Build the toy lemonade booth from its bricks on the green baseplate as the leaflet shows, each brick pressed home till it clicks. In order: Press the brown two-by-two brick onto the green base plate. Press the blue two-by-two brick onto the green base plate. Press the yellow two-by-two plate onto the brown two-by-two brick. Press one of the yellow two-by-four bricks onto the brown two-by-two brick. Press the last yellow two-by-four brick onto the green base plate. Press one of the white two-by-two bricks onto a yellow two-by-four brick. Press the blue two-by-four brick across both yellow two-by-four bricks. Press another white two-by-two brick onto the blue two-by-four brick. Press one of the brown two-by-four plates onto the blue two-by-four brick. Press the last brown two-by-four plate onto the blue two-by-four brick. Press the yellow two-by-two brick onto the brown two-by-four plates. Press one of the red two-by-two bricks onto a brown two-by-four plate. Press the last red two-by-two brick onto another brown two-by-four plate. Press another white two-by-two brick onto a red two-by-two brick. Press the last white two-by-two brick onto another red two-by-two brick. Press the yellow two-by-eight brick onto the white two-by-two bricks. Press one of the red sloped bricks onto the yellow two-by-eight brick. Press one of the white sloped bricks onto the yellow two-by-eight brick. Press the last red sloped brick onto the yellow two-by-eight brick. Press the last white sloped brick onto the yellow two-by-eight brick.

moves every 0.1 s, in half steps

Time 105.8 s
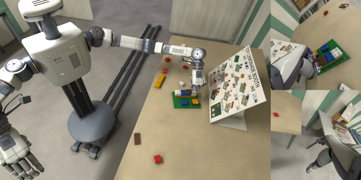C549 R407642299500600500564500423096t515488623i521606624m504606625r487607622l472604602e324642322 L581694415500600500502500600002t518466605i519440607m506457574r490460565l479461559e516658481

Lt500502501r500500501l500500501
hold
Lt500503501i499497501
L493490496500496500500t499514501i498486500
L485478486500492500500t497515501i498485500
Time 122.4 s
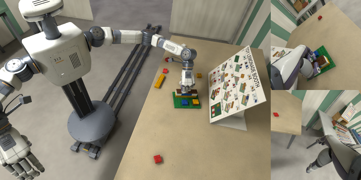C549 R407642299500600500564500423096t515488623i521606624m504606625r487607622l472604602e324642322 L566695416500600500504500600002t518466605i519442607m506456573r490460565l478461559e515652499

Lt500501502m500500501l500500501
Lr500500501
L500502500
L500504500
L500516500
L500530500
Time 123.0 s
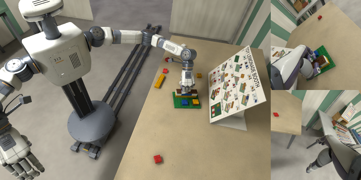C549 R407642299500600500564500423096t515488623i521606624m504606625r487607622l472604602e324642322 L566696416500600500504500600004t518467607i518440608m506457574r490460566l478461560e514653499

L500538500
L499542502i499499501
L502542501
Li499498503
L502520501t501500502i500499502
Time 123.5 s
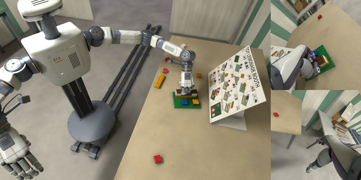C549 R406641299500600500564500423096t515488623i521606624m504606625r487607622l472604602e324642322 L565698415500600499504501600001t517465604i519441605m506457574r490460566l478461560e514654498

L502490501t501497501i500501501m500500498r500500498l501499498
L502476501t501494499i500504500m500500497r500500497
L502476501m500500497r500500497l501499497
Lt500505502i500497502m500500502r500500502l500500501
Lm500500502r500500502
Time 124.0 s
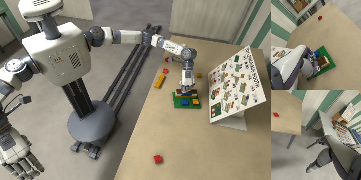C549 R407641299500600500564500423096t515488623i521606624m504606625r487607622l472604602e324642322 L565694416500600500504500600000t518463605i519441607m507457573r490460565l479460558e515653498

L500500500i499496502m500500502r500500502l500501502
Lm500500501
hold
Lt500502500i500498500
L500492500t498513501i498486500
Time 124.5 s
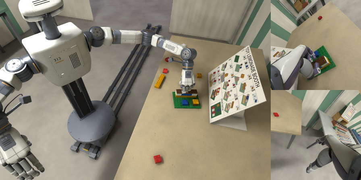C549 R407642299500600500564500423096t515488623i521606624m504606625r487607622l472604602e324642322 L565694416500600500504500600006t518468606i518437608m507457574r490460566l479461559e515653499

L500482500t498514501i498485500
L500472500t498511501
L500468500t499505499
L500474500
Lt501501499
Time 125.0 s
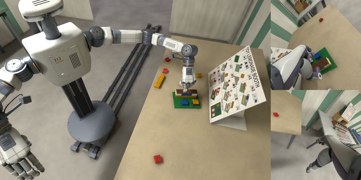C549 R407642299500600500564500423096t515488623i521606624m504606625r487607622l472604602e324642322 L565688416500600500504500600027t515482606i516424608m507457574r490460566l479461559e515651498

hold
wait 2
Lt501503506i500495507m499500507
Lt502511514i502485515m498496525
Lt499521516i503477515m499471544
Lt497524509i507479507m501447540
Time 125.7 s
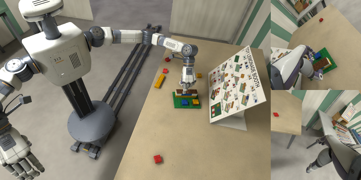C549 R407642299500600500564500423096t515488623i521606624m504606625r487607622l472604602e324642322 L565688416500600500504500600052t518495621i518405623m505451603r490460566l479461559e515651498

Lt499517502i505490501m503450522
Lt499508500i504497500m500470505
Lt500503500m500484500
Lt499501500
hold
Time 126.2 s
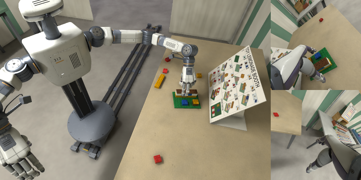C549 R407642299500600500564500423096t515488623i521606624m504606625r487607622l472604602e324642322 L565688416500600500504500600096t515512623i524396625m506395625r490460566l479461559e515651498

L502496501500498500500t500492501i500508500m500510500
L506486506500494500500t500488501i500512500m500512500
L512478515500488500500t500486501i500512500m500512500
L522482525500478500500i500512500m500512500
L530492532500468500500i500512500m500512500
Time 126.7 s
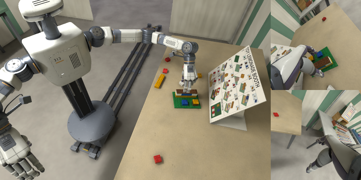C549 R407642299500600500564500423096t515488623i521606624m504606625r487607622l472604602e324642322 L568685418500600500496500600071t515497626i524411625m506410625r490460566l479461559e515649500

L535502538500462500500t500496498i500505500m500506500
L537506539500460500500t500491500i500504500m500505500
L538508542500460500500t500497500m500502500
L536510541500460500500t500499500i500501500
L536510541501460498500t500499500i500501500m500501500
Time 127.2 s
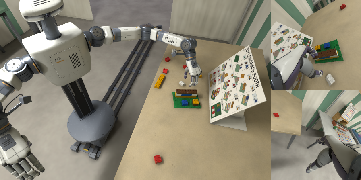C549 R407642299500600500564500424096t515488623i521606624m504606625r487607622l472604602e324642322 L577686428499600500463500593057t515491625i524419625m506418625r490460566l479461559e512647508

L537512539501460498500t500491499i500504499m500505499r500500499l500500499
L535512538500460500500t500499500i500501500m500501500r500500501l500500501
L536512541500460500500t500499500i500499500l500500501
L536510541501460498500
L536512541501460498500t500499500
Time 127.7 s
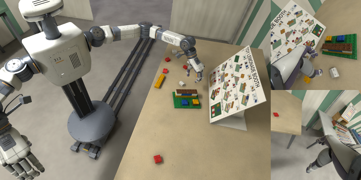C549 R407642299500600500564500423096t515488623i521606624m504606625r487607622l472604602e324642322 L586689438500600500433500574053t515488624i524420625m506420625r490460567l478461560e511645512

L535512538500460500500r500500499
L537512539500460500500
L537510539500460500500
L537512539501460498500
L535512538501460498500
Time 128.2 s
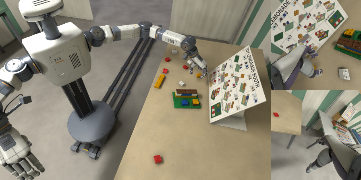C549 R407642299500600500564500423096t515488623i521606624m504606625r487607622l472604602e324642322 L595692448500600500412500547052t515487624i524420625m506420625r490460566l478461560e511646512

L535512538501460498500
L534514540500458500500
L534516537500460500500
L530516532500466500500e508502484
L524514526501474498500
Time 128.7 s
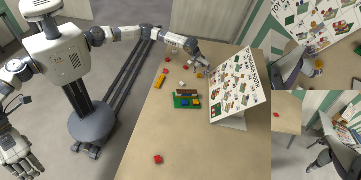C549 R407642299500600500564500423096t515488623i521606624m504606625r487607622l472604602e324642322 L604696457500600499401500515052t515487624i524420625m506420625r490460566l478461560e512647509

L516514517501482498500
L506512509502490501500
L502508504502494501500
hold
hold
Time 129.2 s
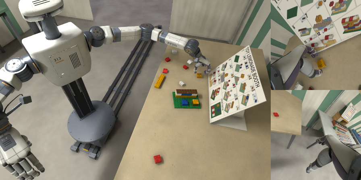C549 R407642299500600500564500423096t515488623i521606624m504606625r487607622l472604602e324642322 L606698460500600500400500505052t515487624i524420625m506420625r490460566l478461560e512648507

L500518500t500498500i500502500m500503500
L502536501500502500500t500495500i500505500m500505500
L500542500m500505500
L500532500t500495500i500505500m500505500
Lt500496500i500505500m500505500
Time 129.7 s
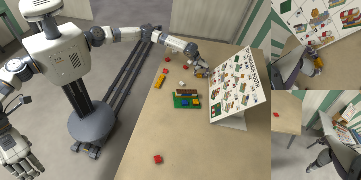C549 R407642299500600500564500423096t515488623i521606624m504606625r487607622l472604602e324642322 L606705460500600500400500506042t515482624i524425625m506426625r490460566l478461560e512650507

L500504500t500496500i500505500m500505500
Lt500496500i500504500m500505500
Lt500496500i500504500m500505500
Lt500496500i500504500m500505500
L500498500t499499500i500504500m500502500
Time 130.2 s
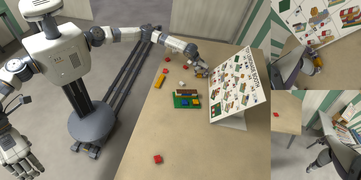C549 R407642299500600500564500423096t515488623i521606624m504606625r487607622l472604602e324642322 L606705460500600500400500506030t516477625i524432625m506433626r490460566l478461560e512650507

L498486496498502499500i499500500
L495472492498506499500t501488497i499504499m500505498r500500499l500500499
L489466487500516500500t502477494i499509498m499510496r500500497l501500497
L483470478500528500500t503471490i499513496m499514494
L477476469500536500500r500500497l501499497
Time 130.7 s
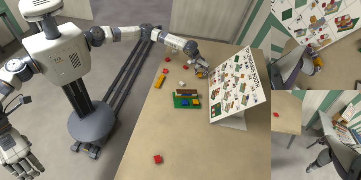C549 R407642299500600500564500423096t515488623i521606624m504606625r487607622l472604602e324642322 L604699457500600500401500516026t515474624i524433625m506434625r490460563l479461557e512648509

L472480462500540500500i498514496m500515494r500500497
L471482459500542500500r500500497l500500498
L469484458500542500500t502473491r500500497l500500498
L469486458499542502500
L469486458499542502500r500499497l500499498
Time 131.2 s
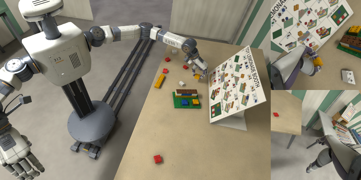C549 R407642299500600500564500423096t515488623i521606624m504606625r487607622l472604602e324642322 L597695447500600500413500550026t516474624i523433625m507434625r490460559l479460554e511647511

L469486458497542501500
L468486457498542499500
L468488460500542500500r499499499l500499498
L469488458499542502500
L469488458499542502500
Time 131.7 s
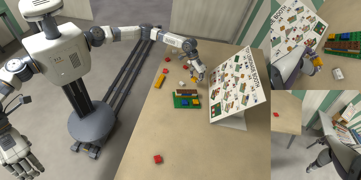C549 R407642299500600500564500423096t515488623i521606624m504606625r487607622l472604602e324642322 L589692437500600499437501577026t516474624i523433625m507434625r490459557l478459551e512648508

L468488457499542502500r500498499
L469488458500542500500e511500474
L469488458500542500500
L469488458500542500500
L468490457499542502500
